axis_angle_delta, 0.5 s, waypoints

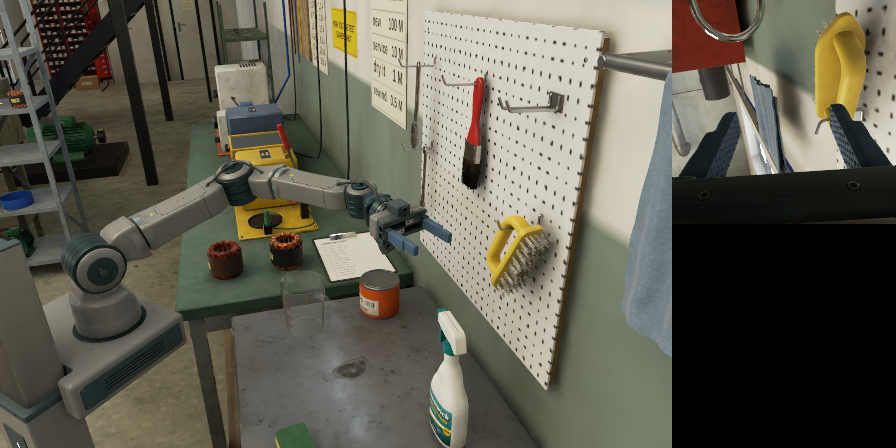R 320 -696 400, -43 -90 -6, 90 -43 2, 72. Camera -516 -1041 861, 76 50 -42, 53 -84 -5

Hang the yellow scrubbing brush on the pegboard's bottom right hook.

done
